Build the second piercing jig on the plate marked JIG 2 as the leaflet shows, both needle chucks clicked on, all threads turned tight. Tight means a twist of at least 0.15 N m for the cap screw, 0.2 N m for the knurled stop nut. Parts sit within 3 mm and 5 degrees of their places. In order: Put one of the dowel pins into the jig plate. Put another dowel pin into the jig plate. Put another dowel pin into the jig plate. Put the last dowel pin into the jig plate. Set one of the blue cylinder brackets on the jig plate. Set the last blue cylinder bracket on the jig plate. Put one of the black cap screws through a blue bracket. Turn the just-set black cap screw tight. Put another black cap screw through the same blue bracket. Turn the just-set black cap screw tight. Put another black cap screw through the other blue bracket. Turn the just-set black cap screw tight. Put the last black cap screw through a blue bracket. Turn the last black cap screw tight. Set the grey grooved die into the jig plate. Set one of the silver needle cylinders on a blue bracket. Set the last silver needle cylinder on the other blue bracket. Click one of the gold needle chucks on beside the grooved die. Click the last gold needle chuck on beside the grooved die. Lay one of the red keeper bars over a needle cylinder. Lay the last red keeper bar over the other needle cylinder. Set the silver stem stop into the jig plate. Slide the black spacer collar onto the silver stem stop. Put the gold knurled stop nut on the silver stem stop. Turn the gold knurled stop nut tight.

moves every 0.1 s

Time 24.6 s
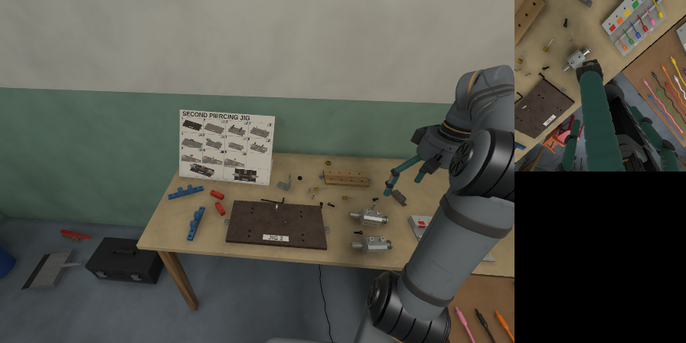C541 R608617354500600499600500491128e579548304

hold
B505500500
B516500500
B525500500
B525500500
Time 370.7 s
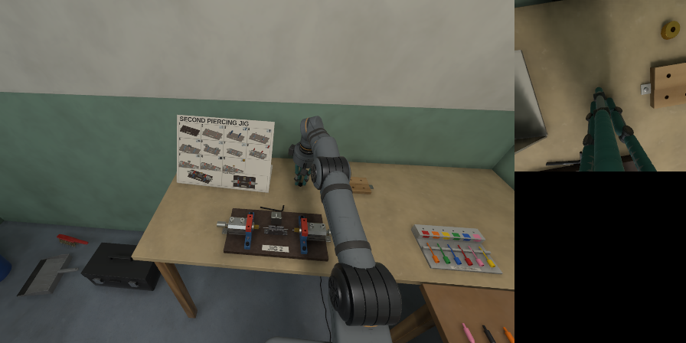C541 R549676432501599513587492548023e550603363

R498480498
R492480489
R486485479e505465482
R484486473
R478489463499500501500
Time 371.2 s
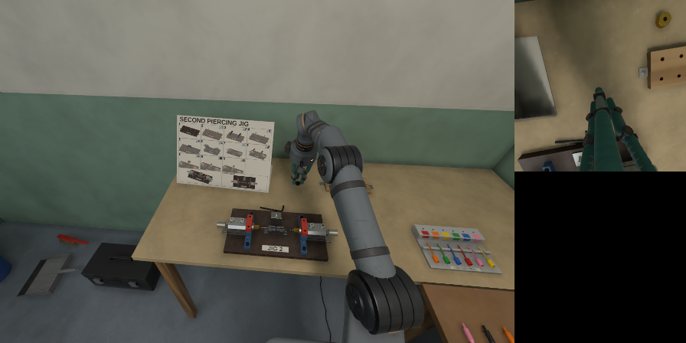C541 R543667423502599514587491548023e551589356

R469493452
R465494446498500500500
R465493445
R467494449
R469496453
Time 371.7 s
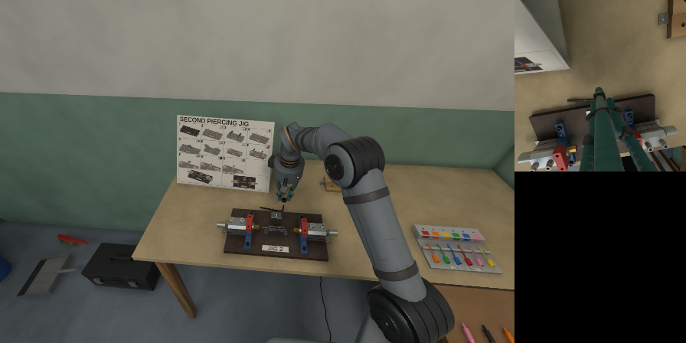C541 R525663396502599514587492548023e548571336

R475500462
R483505474498500500500
R491508487
R497507496
hold
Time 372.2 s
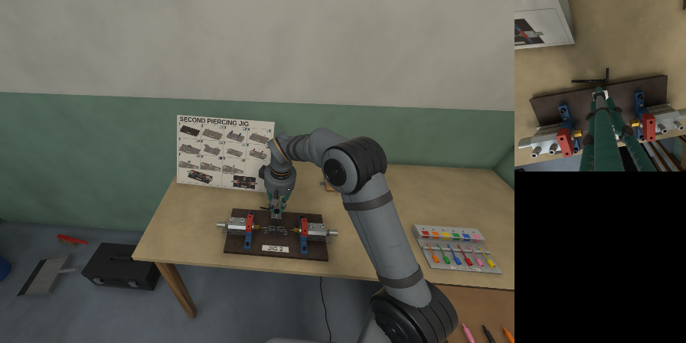C541 R519666386502599512588493548023e544568330

R500501500
hold
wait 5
R500501500499499499500
R500502500
R499504501
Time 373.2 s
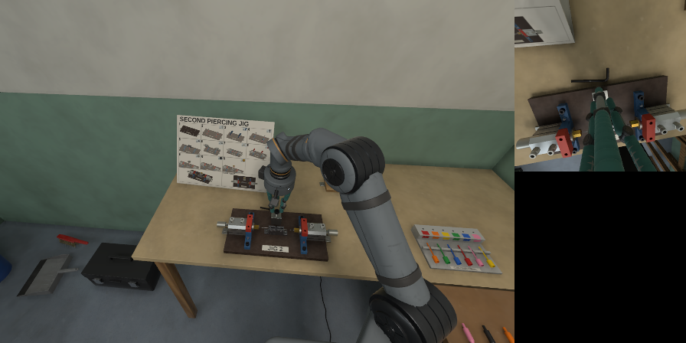C541 R519666386502599511587492549023e544568331

R499505500
R500506500
R500506500
R500506500
R500505500
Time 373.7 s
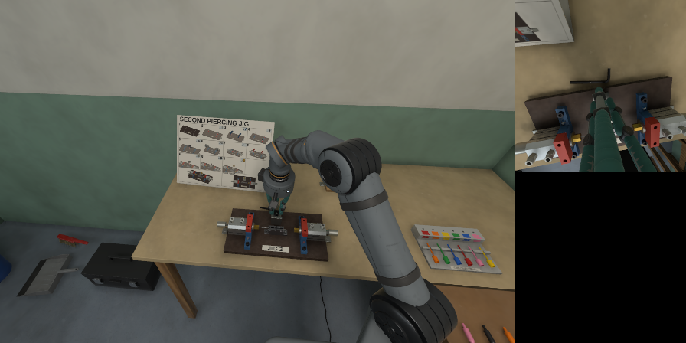C541 R519669386502599511587492549023e543569331

R500505500
R500506500
R500506500
R501505500
R500500500
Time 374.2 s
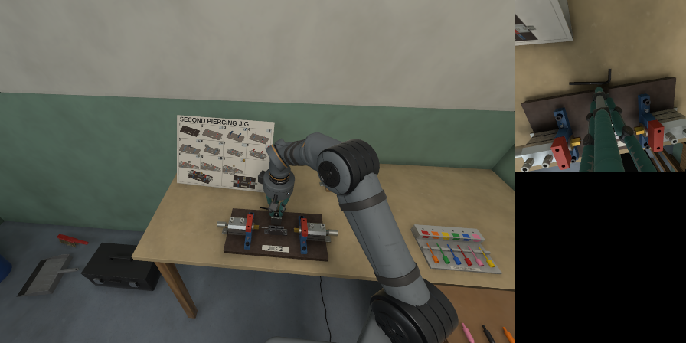C541 R519671386502599512587493549023e543571332

hold
hold
hold
hold
hold
R501500500500500500510
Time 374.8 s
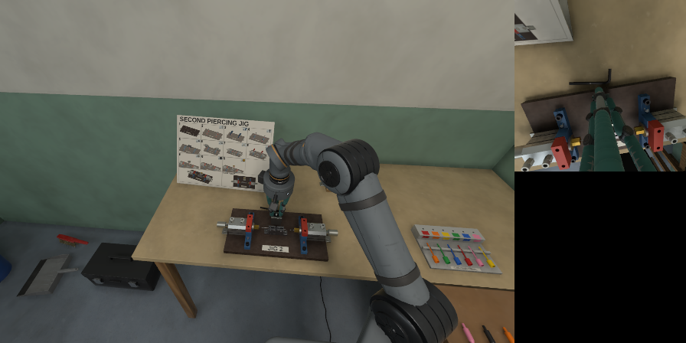C541 R519671386502599512587492549023e543570332

hold
R500500500
hold
R500497500
R500488500
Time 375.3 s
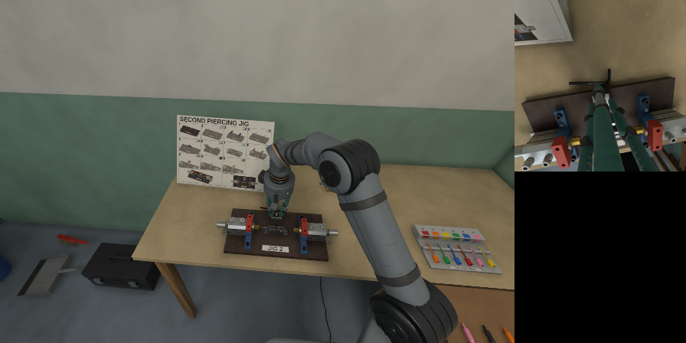C541 R519670386502599511587492549034e543570332

R505481505501500500500
R517481517504501500500
R530487530506503500524
R539494540508503500500
R543500544509503500500
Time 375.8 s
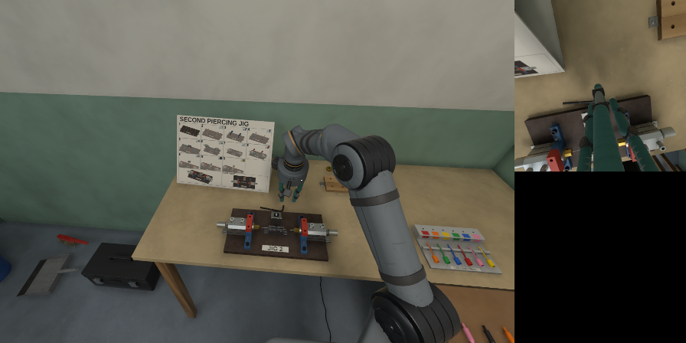C541 R530663398503598520588489545038e550568333

R545502545510504499500
R545502545510504499500
R545502545510503499500
R545501545510503499500
R545501545511504499500
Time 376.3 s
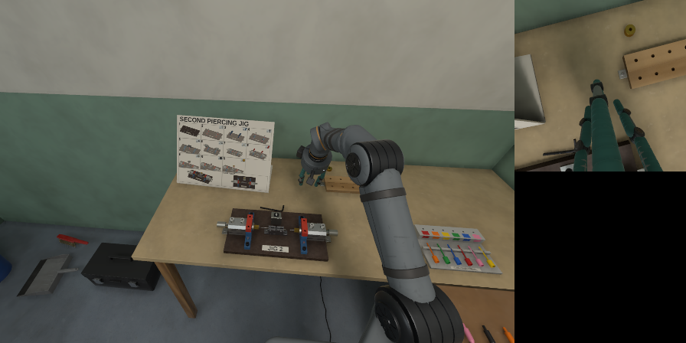C541 R557664424506593537591480536058e561575341

R545501546511504499500
R545501546510503499500
R543502545510503499500e519529517
R541502542510504498500
R538502537509503498500
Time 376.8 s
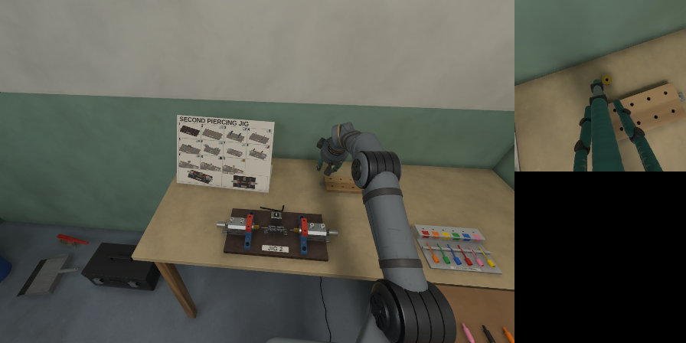C541 R581665448511585551593473526058e571589351

R527504529508502499500
R517507520506502499500
R508506510
R501505504
hold
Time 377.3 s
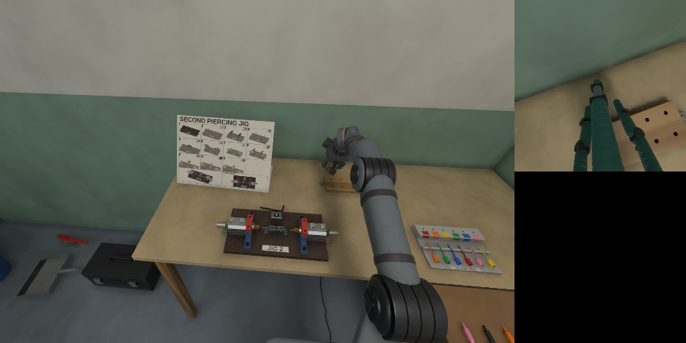C541 R588668455512582556593471522058e574597355

hold
hold
hold
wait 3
R500506504499500500490
R501511508499499500500
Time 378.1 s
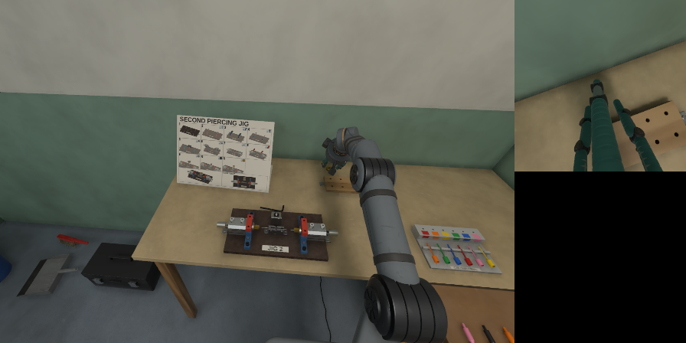C541 R588669456513582556593471522057e573599357

R500515509
R501514506
R501509504
R501505502500500500460
R500502501500500500460
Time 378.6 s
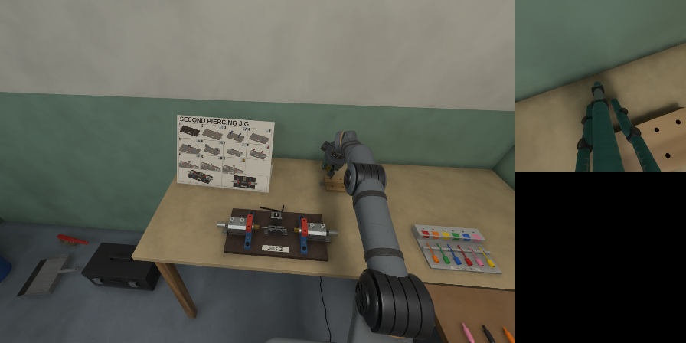C541 R588675458512582555593471524044e572605360

R501501501501500500460
R501501501501501500463
R500500500
hold
hold
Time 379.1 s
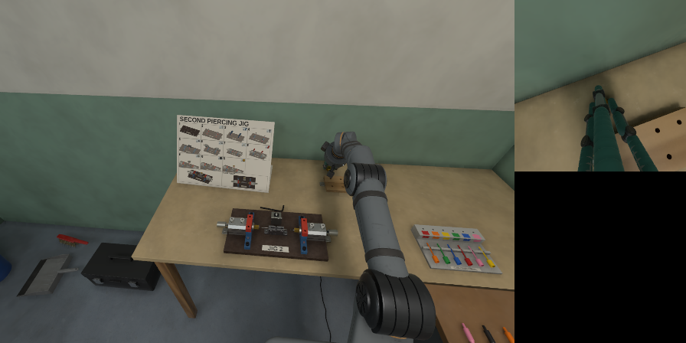C541 R588675458512582556593471523032e572605359

hold
R500491500
R498482498500501500500
R490478488499508500500
R480480477499516500500
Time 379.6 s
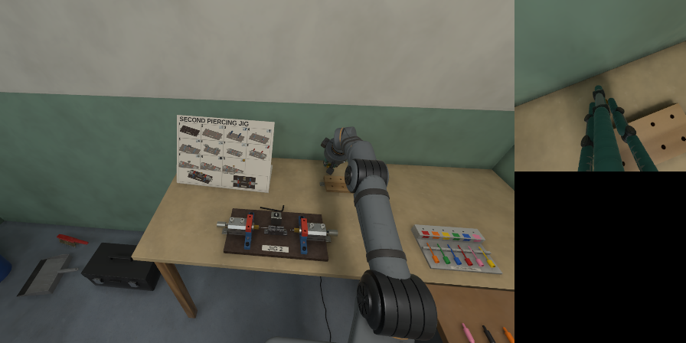C541 R586669456515582555594471518032e571599357

R471487467499522500500
R466494461499527500500
R463498458499530499500e460488488
R461498456499531499500
R461497455499532499500
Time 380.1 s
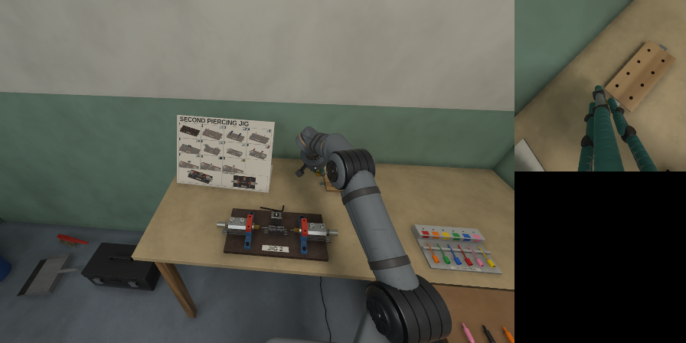C541 R568665436539582542591471472032e553587350

R460497455499532499500
R459498455499533499500
R459498454499533499500
R459498454499532499500
R459498453499532499500
